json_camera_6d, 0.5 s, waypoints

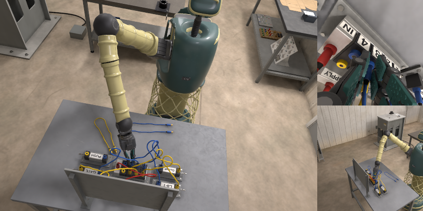R -158 302 1278, 8 90 43, 92 -24 31, 13. Base. Camera 1299, 11 -60 -79
{"arm": {"position": [-0.158, 0.302, 1.278], "rotation": [-0.380, -0.370, 0.847, 0.921, -0.236, 0.310], "gripper": 0.013}, "base": [0.000, 0.000, 0.000]}

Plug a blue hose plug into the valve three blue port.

{"arm": {"position": [-0.159, 0.302, 1.278], "rotation": [-0.375, -0.371, 0.849, 0.923, -0.232, 0.306], "gripper": 0.028}, "base": [0.000, 0.000, 0.000]}
